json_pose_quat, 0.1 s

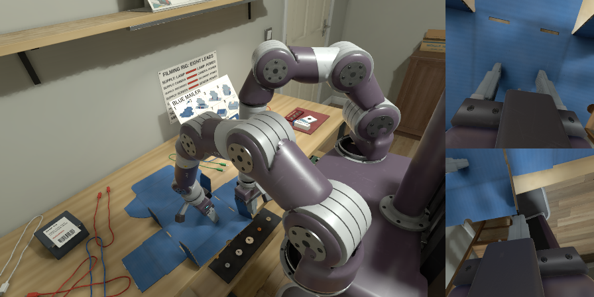R 310 -18 81, -4 -2 -100, -22 -98 3, 0. L 467 35 18, -7 -30 -95, -98 21 0, 65. Base. Camera 24 469 751, 50 -64 -58, -82 -56 -9
{"right": {"position": [0.310, -0.018, 0.081], "rotation": [0.011, 0.994, -0.110, -0.018], "gripper": 0.000}, "left": {"position": [0.467, 0.035, 0.018], "rotation": [0.121, 0.619, -0.770, 0.098], "gripper": 0.065}, "base": [0.000, 0.000, 0.000]}

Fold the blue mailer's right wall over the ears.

{"right": {"position": [0.338, -0.023, 0.092], "rotation": [0.019, 0.993, -0.110, -0.029]}, "left": {"position": [0.464, 0.035, 0.006], "rotation": [0.124, 0.620, -0.769, 0.095], "gripper": 0.066}}
